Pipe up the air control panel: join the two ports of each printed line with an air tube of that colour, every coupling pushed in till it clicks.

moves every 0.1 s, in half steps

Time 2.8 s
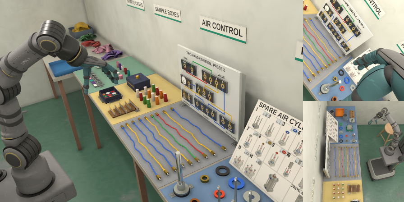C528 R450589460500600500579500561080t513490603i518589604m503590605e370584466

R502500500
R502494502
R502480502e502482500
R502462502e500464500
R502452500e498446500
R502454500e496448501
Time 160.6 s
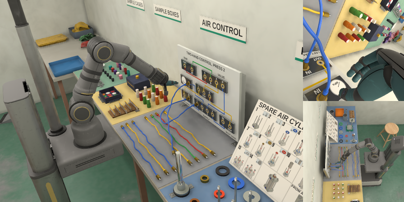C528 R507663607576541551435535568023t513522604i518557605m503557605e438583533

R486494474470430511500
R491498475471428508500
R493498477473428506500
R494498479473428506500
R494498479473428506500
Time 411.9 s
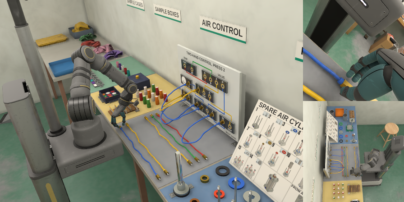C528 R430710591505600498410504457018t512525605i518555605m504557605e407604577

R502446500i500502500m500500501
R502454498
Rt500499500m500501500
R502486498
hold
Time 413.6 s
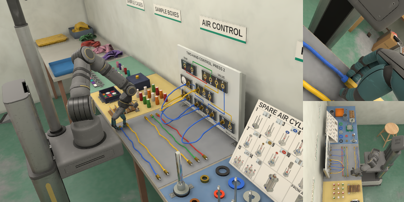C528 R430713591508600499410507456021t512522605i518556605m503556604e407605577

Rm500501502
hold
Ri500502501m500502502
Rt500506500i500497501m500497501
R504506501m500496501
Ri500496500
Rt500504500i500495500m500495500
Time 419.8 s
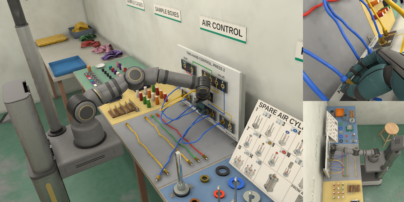C528 R541695578532595497456518588010t514529604i518551605m503552605e464627554

R500488502t500508497i499495498
R498488502
Rt499507498i499495499
hold
Ri500495499
hold
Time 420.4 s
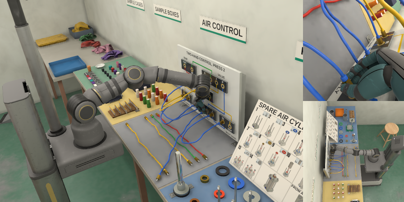C528 R541694579533595497456518588010t514529604i517551605m503552605e464626554

hold
R502498500t499515495i500490497m500496498
Rt501525489i499483493m501492496
R506498499t502530484i499479490m501490495
R506498501
R508498500t502530484i500478489m500489495
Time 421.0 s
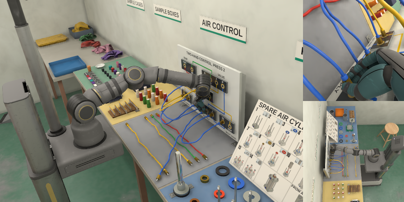C528 R541694579532595497456518588007t514531604i517551605m504551604e464627553

R509500502
R509500502t501529484
R511500502
R509500502
R509500502
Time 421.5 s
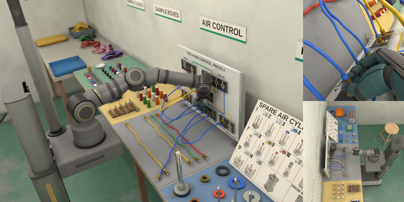C528 R542694579532595497456518588007t514531604i516551605m504551604e465628552

R511500502
hold
hold
hold
Rt499529484i500477489
R508500500t499520491i500485494m500493497
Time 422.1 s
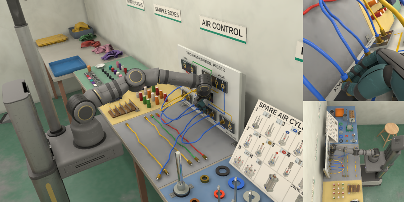C528 R542694579532595497456518588007t515531604i517551605m504551604e466629552

R504500497t500505498i500496499m500498499
R499500496t500499500i499501500m500501500
Rt500499500i499501500m500501500
Rt500498500i499502500m500502500
Rt500498500i500502500m500502500
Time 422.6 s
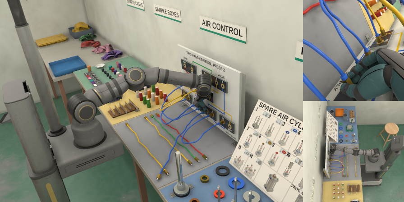C528 R542694579533594497456518588013t515529604i516554606m504554605e465628553

R498500498502500498500t499494500i500504500m500504500
R495500497507496484500t498494500i501503499m500504500
R491502496512492469500
R484504493517488454500i501500500m499500501
R480506492519486445500e451428529
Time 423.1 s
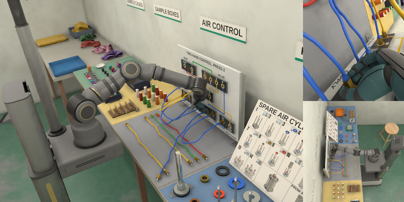C528 R541694579548587506455519587022t513523604i517557605m504558605e461621556

R479506490520486441500e457436517
R481508490520486439500t499499501m500499500e469450507
R481510490520484439500e481464496
R483510489518482439500e492478491
R486510491518482439500e502494491
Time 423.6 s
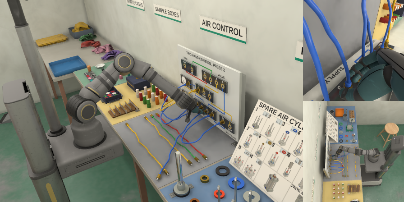C528 R539695578578558524455525586022t513522605i517556605m503557606e455611558

R488508490518482439500e511510494
R490508490518482439500
R492508489518482439500
R492508491515484446500
R494506491513486454500
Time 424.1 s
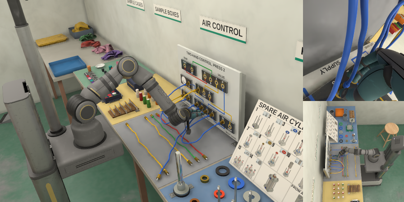C528 R537695576590519539457532584022t513522605i517556605m503556606e458615556

R497504495508492472500
hold
hold
Rm500501499
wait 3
R498500500
R496500503m501500501
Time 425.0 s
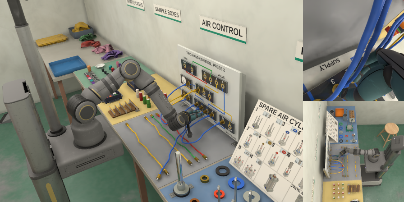C528 R537695576590510541458534584022t513522605i517556605m503557605e460618555

hold
hold
hold
R502502498500498500500t500502500i500499500m500499500
R502504498t500506500i500495500m500495500
hold
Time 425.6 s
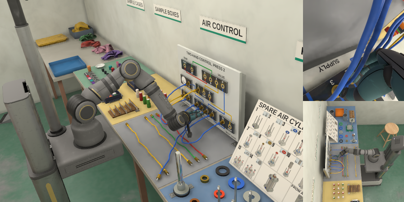C528 R536696576590510542457534584019t513523605i517555605m504555605e460618556

R502502498t500506500i500494500m500495500
Rt500506500i500494500m500495500
Rt501507498i500495499m500497499
R502498500t500502500i500497500m500498500
R504496499t500501500m500498500
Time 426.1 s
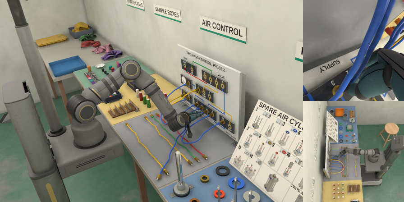C528 R537696576590510542457534584004t513531604i517548605m504549605e460619555

R506494501
R509492502
R513492505
R516494507
R518494508500500498500t499500500i501500500m499500500
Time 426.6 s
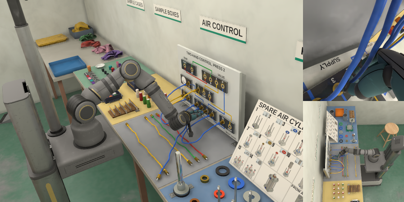C528 R538695577590510542457534584005t513530605i517548606m504547605e460619555

R520498508i501499499
R522498508t499502499
R522498508500500500500m500502502
R522498508t499503499m500504503
Rt499504499
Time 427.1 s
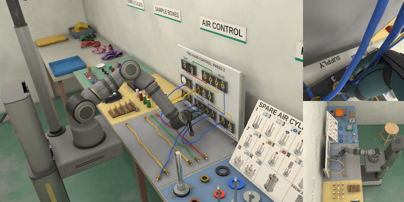C528 R539694577590510543457534583005t513528605i518547605m503545602e461619555

Rt500509497i499497499m500504502
Rt501517494i499492497m500500501
Rt502524489i498487494m500497500
Rt503527488i499485493m500496500
Ri499485493
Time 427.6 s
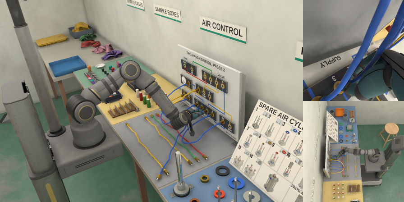C528 R539695577590510543457534583002t514531604i518546605m503545601e461619555

R515498505
Ri495492496
R516500507t502522489i496497498
R518500508t502520490m501495500
R519498514t503517492
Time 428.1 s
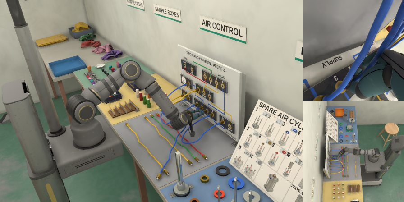C528 R539695576590510543457534583000t512536603i518541602m502549602e461619555

R522496516t503518491i498493497
Rt504520490i498492497m502492500
Rt504521489i498492496
Rm501492499
Rt506523489
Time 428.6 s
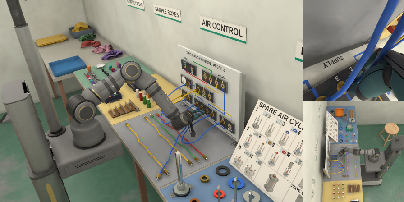C528 R540695577590510543457535583000t509534603i516536601m502549602e461620555

hold
R515490513t507523489
R508490509t506516493i501501500m501495501
R499490506t505501499i501511503m501502503
R493492504t504490501i502519505m500507504
R488492501t504488501i501521505m500508503
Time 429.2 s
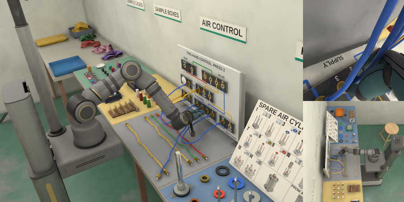C528 R540695577590510542457535583000t511532603i517539600m503550603e461619555

R484494499t502488501i501524505m501509503
R478494501t501494501i501524505m501508503
R474496501i501525505m501507503
R481498496i501510502m501502501
R491500494t500501500i500496500
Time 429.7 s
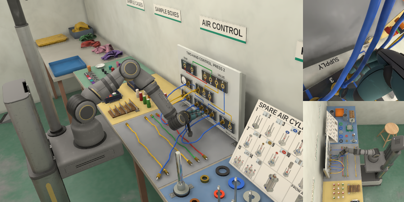C528 R537694576590509542457535584028t513521605i518565606m504559606e460618555

Ri500491499m500499499
Ri499492499
Rm499499499
hold
Rm500499500
Rm500499500
R498496498498500502500
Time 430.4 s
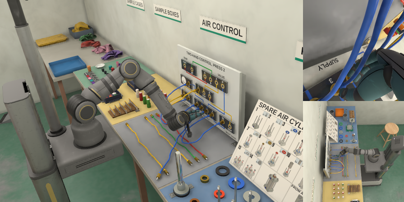C528 R536694576590509543457534583022t513522605i517557605m503558605e460617555

R484484491493500514500
R468470482486502530500
R451456471481504547500
R443452463482510559500
R446456456485520566500
